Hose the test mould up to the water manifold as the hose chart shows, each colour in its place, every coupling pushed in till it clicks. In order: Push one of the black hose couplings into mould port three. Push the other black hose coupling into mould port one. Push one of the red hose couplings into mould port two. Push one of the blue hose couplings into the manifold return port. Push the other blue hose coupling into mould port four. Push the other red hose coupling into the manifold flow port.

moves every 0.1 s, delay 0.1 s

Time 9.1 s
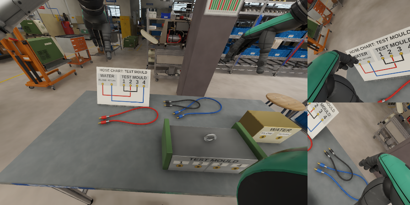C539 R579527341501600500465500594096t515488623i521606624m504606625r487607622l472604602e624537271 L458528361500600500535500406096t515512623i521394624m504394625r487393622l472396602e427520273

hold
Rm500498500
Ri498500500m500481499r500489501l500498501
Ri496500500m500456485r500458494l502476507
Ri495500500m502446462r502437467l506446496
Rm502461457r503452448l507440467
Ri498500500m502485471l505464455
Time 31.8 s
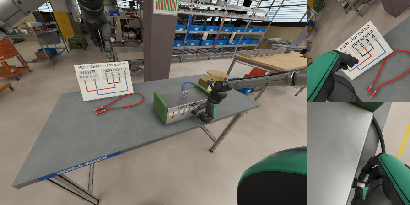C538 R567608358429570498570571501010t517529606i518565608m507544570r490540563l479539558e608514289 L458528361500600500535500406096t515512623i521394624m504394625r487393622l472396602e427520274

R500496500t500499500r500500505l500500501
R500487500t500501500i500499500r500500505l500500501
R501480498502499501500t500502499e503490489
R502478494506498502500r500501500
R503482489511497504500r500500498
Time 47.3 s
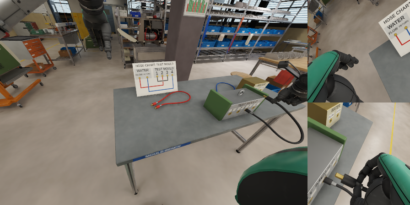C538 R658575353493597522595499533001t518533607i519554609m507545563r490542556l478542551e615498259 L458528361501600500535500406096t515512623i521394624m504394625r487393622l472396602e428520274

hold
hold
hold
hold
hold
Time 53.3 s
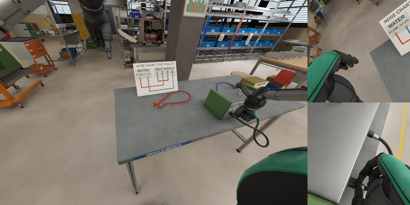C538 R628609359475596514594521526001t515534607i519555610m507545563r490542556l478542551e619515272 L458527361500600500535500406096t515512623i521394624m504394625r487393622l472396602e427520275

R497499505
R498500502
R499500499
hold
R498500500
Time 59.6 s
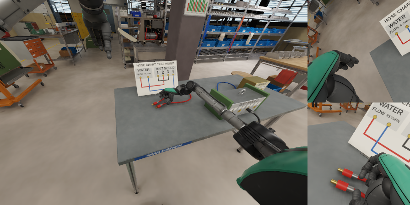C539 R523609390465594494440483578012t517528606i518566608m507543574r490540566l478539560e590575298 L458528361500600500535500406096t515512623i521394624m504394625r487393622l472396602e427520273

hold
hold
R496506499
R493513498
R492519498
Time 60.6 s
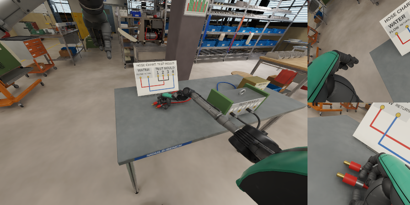C539 R520619389465594494440483578012t517528606i518566608m507543574r490540566l478539560e587579297 L458528361500600500535500406096t515512623i521394624m504394625r487393622l472396602e427520273

hold
Rt500503500i500497500
Rt500505500i500495500
Ri500495500
Ri501495500
Ri501495500
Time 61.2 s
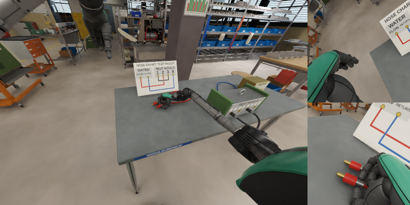C539 R520619389465594494440483578006t517532606i518562608m507543574r490540566l478539560e587579298 L458528361500600500535500406096t515512623i521394624m504394625r487393622l472396602e427520273

Rt500502500i501495500
Rt500503500i500495500
Rt500499499i500499499
Rt501505497i501494496m500500499r500500498l501500499
Rt502512493i503488492m500500497r500500497l501500497
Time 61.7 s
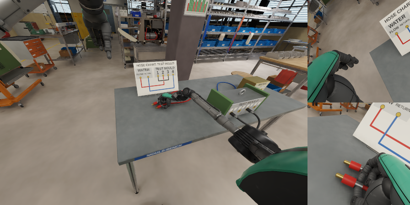C539 R520619389465594494440483578003t517533606i518557608m507543574r490540566l478539560e587579298 L458528361500600500535500406096t515512623i521394624m504394625r487393622l472396602e428520273

Rt502516491i503485490r500500497
Rm500500497r500500497l501500497
Rt501516491i503484490m500500497r500500497
Ri503484490m500500497r500500497l500500498
Rm500500497r500500497l500500498
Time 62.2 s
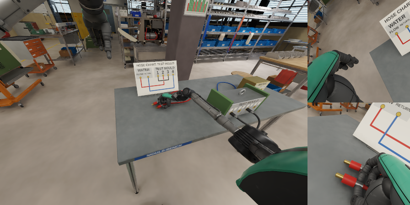C539 R520619389465594494440483578000t518535606i519556608m507544569r490540561l479539556e587579298 L458528361500600500535500406096t515512623i521394624m504394625r487393622l472396602e427520273

R500498500
R500493500m500500497r500501497l500501498
R500485500500501500500
R499473500500502500500m500500497l500501498
R499462500500504500500
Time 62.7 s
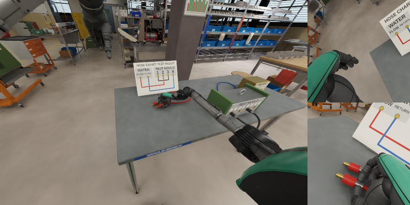C539 R520617389465594494440483578000t518535606i519556608m507544565r490540558l479540553e587578298 L458528361500600500535499406096t515512623i521394624m504394625r487393622l472396602e428520273

R502455499500505500500m500501498r499501499l500501499
R507452498500506500500
R516450495500508500500e521479497
R525448493500511500500m500501500r500502499
R532446491499512500500
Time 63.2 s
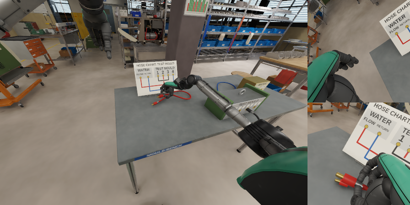C539 R523595389465594498448483584001t518535606i519556608m507545563r490541556l478541551e594571298 L458528361500600499535499406096t515512623i521394624m504394625r487393622l472396602e428520273

R535447489499513500500
R536447489499513500500
R538449489498514500500
R541452488498515500500
R544458487498516499500
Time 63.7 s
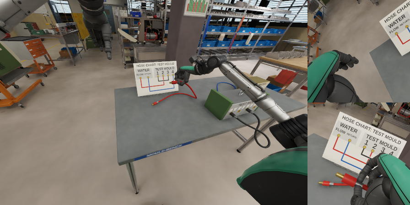C538 R543565383465594507473483595001t518535606i519556608m507545563r490543556l478541551e611555290 L458528361500600499535499406096t515512623i521394624m504394625r487393622l472396602e427520273

R545472486498516499500
R545484486497517500500
R546493485497518500500e523423453
R552496482497520499500e513422449
R561498480496524500500
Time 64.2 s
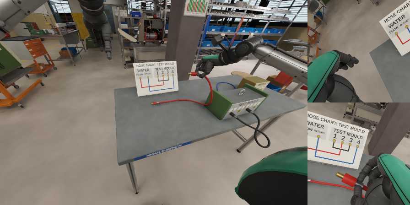C539 R567555377469594514503487599001t518535606i519556608m507545563r490543556l478541551e622524270 L458528361500600499535499406096t515512623i521394624m504394625r487393622l472396602e427520273

R563499480496525501500
R563500481495525501500
R563500481495524501500
R562501481494524501500
R561502481495525501500
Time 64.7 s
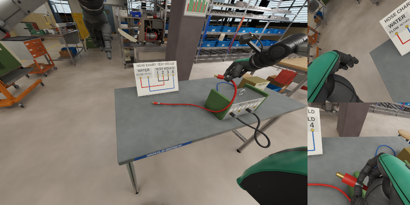C539 R599555367474595520546494589001t518535606i519556608m507545563r490543556l478541551e621508251 L458528361500600500535499406096t515512623i521394624m504394625r487393622l472396602e427520273

R558508482496524501500
R554520483497522501500
R548532485498520500500
R543542486499518500500
R539548487500517499500
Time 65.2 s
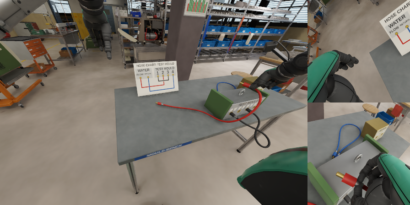C538 R627564358480595524577500564001t518535606i519556608m507545563r490543556l478541551e620505247 L458528361500600500535500406096t515512623i521394624m504394625r487393622l472396602e427520273

R539549487500517499500
R537548488499516500500
R533545491499515500500
R523542495500513500500
R511539499500509499500
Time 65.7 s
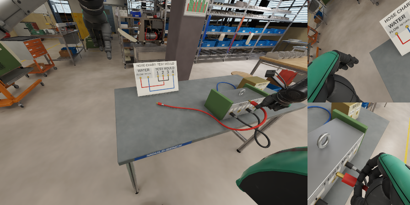C538 R646589353488595528592500540001t518535606i519556608m507545563r490543556l478541551e622509253 L458528361500600500535500406096t515512623i521394624m504394625r487393622l472396602e427520273

R501536503500505499500
R496534505499504500500
R495529505
R496521504500502500500
R498512502
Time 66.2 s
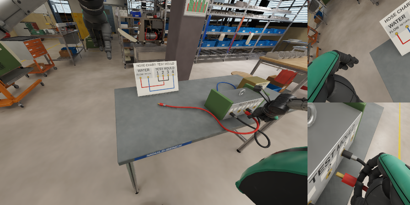C539 R647606355490595529595500532001t518535606i518556608m507545563r490543556l478541551e624518260 L458528361500600500535500406096t515512623i521394624m504394625r487393622l472396602e427520273

hold
hold
hold
hold
R501500502499500500500
R501501503498499499500
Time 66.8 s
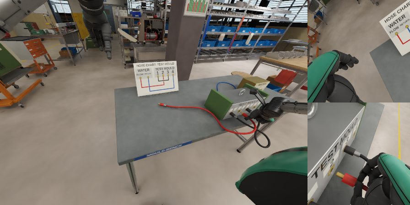C539 R647608355490595529595500532001t518535606i518556608m507545563r490543556l478541551e624519261 L458528361500600500535500406096t515512623i521394624m504394625r487393622l472396602e427520273

R501501504497498499500
R502500504497498499500
hold
hold
hold
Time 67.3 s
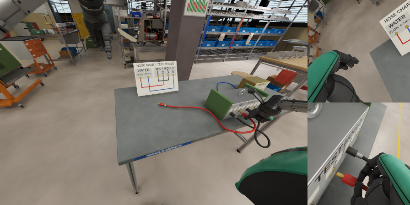C539 R647609357491596525594500534001t518535606i518556608m507545563r490543556l478541551e624520262 L458528361500600500535500406096t515512623i521394624m504394625r487393622l472396602e427520273

R499499502
R498499505
R498499506
R498499506
R498499505
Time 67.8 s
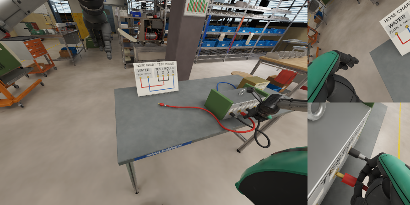C539 R647609359491596525594500534001t518535606i518556608m507545563r490543556l478541551e624521263 L458528361500600500535500406096t515512623i521394624m504394625r487393622l472396602e427520273

R498499504
R499499503
hold
hold
R496500507
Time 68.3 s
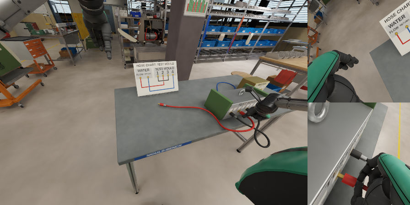C538 R646609360491596525594500533001t517535606i518556608m507545563r490543556l478541551e624522264 L458528361500600500535500406096t515512623i521394624m504394625r487393622l472396602e427520274

R494500513
R492499515
R492500513
R492499513t504516491i504483489
R491499513
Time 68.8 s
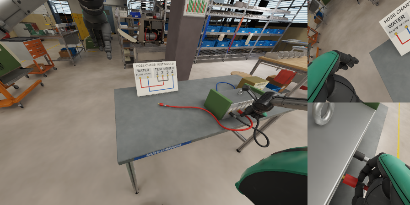C538 R645609364491596525594500533001t516535605i518557608m507545563r490543556l478541551e623525268 L458527361500600500535500406096t515512623i521394624m504394625r487393622l472396602e427520274

R491500512
R491499511
R492499511
R493499511
R495499509
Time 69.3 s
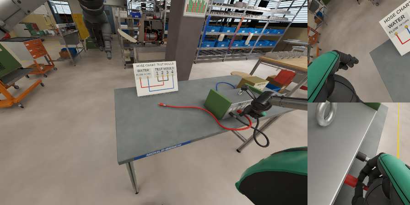C538 R645609364492597525595500532001t516535606i518557608m507545563r490543556l478541551e623526268 L458527361500600500535500406096t515512623i521394624m504394625r487393622l472396602e427520275

R496499505
R497499502
R498499499500499500500
R498499499
hold
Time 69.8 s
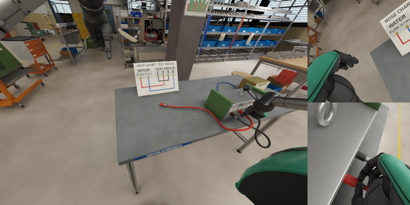C539 R645609362491596525594500533001t517535606i518557608m507545563r490543556l478541551e624524265 L458528361500600500535500406096t515512623i521394624m504394625r487393622l472396602e427520273

hold
Rt502512493i503486492
Rt500504498i501495498
Rt500499500i500501500
Rt500499500
Rt500498500i500501499
Rt500497500i500501499
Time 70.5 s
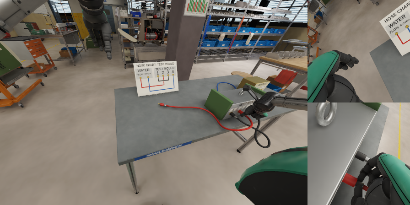C538 R645608362491596525594500533003t517534606i518559609m507545563r490543556l478541551e624524266 L458528361500600500535500406096t515512623i521394624m504394625r487393622l472396602e427520273

Rt500494500i499506499m500499502r500499501l500499501
Rt500495501i499509499m500499505r500499502l500499504
Ri499507500m500500506r500498506l500499503
Ri500502500m500500506r500499504l501499506
Ri500499500m500500505
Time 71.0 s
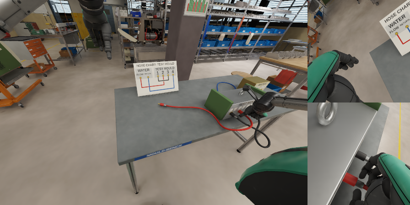C539 R645609362491596525594500534013t517528607i517568608m507545568r490541560l478540555e624524266 L458528361500600500535500406096t515512623i521394624m504394625r487393622l472396602e427520273

Rm500499505r500500502l501499504
Ri500499500
Rr500500502
Rr500500502
R500498500r500500502
R500494499r500500502
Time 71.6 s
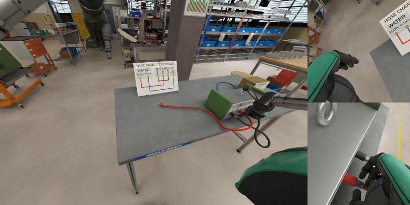C539 R645608362491596525594500534012t517528607i517566608m507543574r490541564l479539559e624524266 L458528361500600500535500406096t515512623i521394624m504394625r487393622l472396602e427520273

R500487498
R500475498500499500500
R499464499501498500500
R496456505501496500500
R492452513502493501500
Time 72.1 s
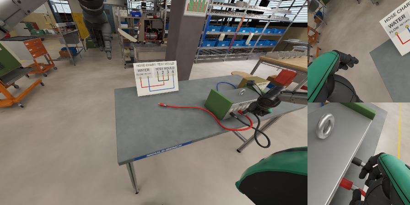C539 R645597362491596526594500535012t517528607i517566608m507543574r490541565l479539560e624518261 L458528361500600500535499406096t515512623i521394624m504394625r487393622l472396602e427520273

R489449520503491501500
R486449524503491502500
R483450527504490502500
R481453530504488502500
R480459533504487502500
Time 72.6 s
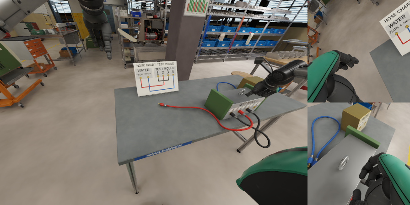C539 R637571373484595528587500550012t517528607i517566608m507543574r490541565l479539560e624519262 L458528361500600500535500406096t515512623i521394624m504394625r487393622l472396602e427520273

R480466534504487503500
R485476527504489502500
R490486518503493502500
R495493508502496501500
hold
